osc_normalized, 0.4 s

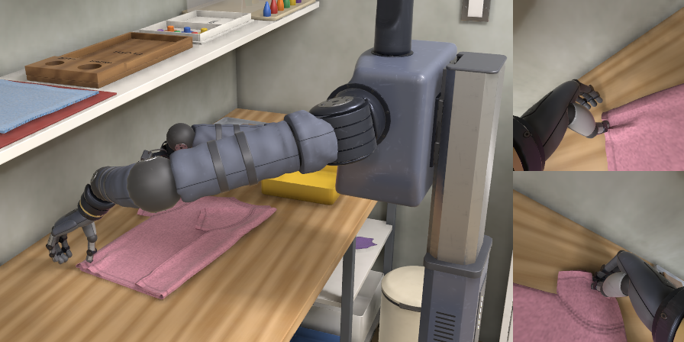R 700 -92 17, 0 0 -100, 97 -26 0, 0, tips 15 40 125, 21 53 126, 4 49 125, -12 47 121, -27 49 109. L 671 258 32, 1 0 -100, -98 -18 -1, 40, tips 15 -19 124, 22 -74 125, 4 -74 125, -13 -74 121, -28 -76 109. Base. Camera -294 1288 798, 41 -83 -39, -90 -44 -2

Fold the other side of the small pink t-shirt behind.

[0.000, 0.000, 0.000, 0.000, 0.000, 0.000, 1.00, 0.000, 0.000, 0.000, 0.000, 0.000, 0.000, 0.000, 0.000, 0.000, 0.000, 0.000, 0.000, 0.000, 0.000, 0.000, -0.064, -0.036, 0.008, -0.001, -0.007, 0.381, 0.19, 0.000, 0.000, 0.000, 0.000, 0.000, 0.000, 0.000, 0.000, 0.000, 0.000, 0.000, 0.000, 0.000, 0.000, 0.000, 0.000, 0.000, 0.000]
